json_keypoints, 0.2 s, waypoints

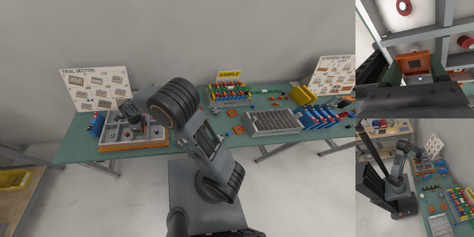R 374 352 107, 0 0 -100, 100 0 0, 61. Base. Head -5 56. Camera 11 161 718, 56 -5 -83, -9 -100 0
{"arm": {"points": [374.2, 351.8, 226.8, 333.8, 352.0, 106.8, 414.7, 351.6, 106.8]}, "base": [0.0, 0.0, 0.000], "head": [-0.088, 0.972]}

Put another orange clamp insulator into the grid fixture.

{"arm": {"points": [374.6, 354.3, 204.7, 339.4, 355.1, 84.6, 410.3, 355.5, 84.8]}, "head": [-0.089, 0.970]}
